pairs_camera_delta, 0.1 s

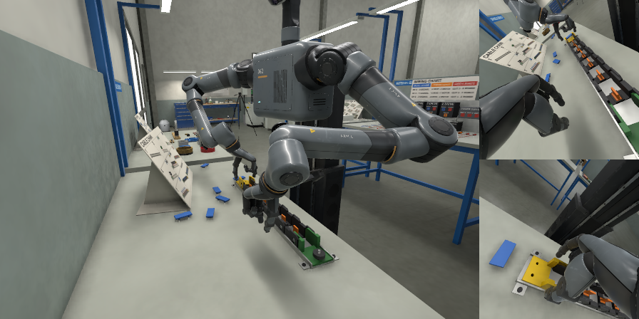R 26 71 1037, -2 97 26, 98 -2 18, 44, tips 17 5 123, 27 88 125, 6 44 75, -13 40 66. L 59 163 608, 0 95 30, 49 26 -83, 12, tips 17 -26 123, 25 -66 125, 6 -44 75, -13 -40 67. Base. Camera 410, -3 -96 -27

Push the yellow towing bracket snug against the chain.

R: position x=+1 y=+10 z=+2 rotation rx=-0.1 ry=+0.0 rz=+0.0 grip=-8 thumb thumb_x=+0 thumb_y=+6 thumb_z=+0 index index_x=-1 index_y=-5 index_z=+0 middle middle_x=+0 middle_y=+0 middle_z=+0 ring ring_x=+0 ring_y=+0 ring_z=+0 | L: position x=+0 y=+0 z=+0 grip=+1 thumb thumb_x=+0 thumb_y=+0 thumb_z=+0 index index_x=+0 index_y=+0 index_z=+0 middle middle_x=+0 middle_y=+0 middle_z=+0 ring ring_x=+0 ring_y=+1 ring_z=-1 | base forward=+0 left=+0 turn_left=+0.0
